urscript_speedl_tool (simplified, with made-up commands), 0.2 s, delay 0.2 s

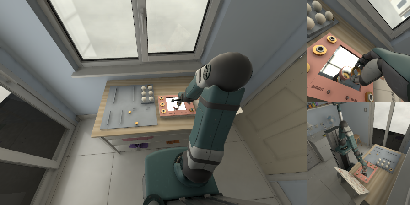R 205 672 523, 0 100 0, 13 0 99, 29, tips 15 25 124, 21 68 125, 4 69 126. Base. Head -5 52. Camera 1528, 0 79 62, 100 0 0

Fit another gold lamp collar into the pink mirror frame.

speedl(in_tool([-0.165, 0.106, 0.050, -0.03, 0.01, 0.34]), a=5)
rq_move(219)
set_thumb([0.000, 0.000, 0.000])
set_index([0.000, 0.000, 0.000])
set_middle([0.000, 0.000, 0.000])
set_base([0.000, 0.000, 0.00])
set_head([0.00, 0.00])
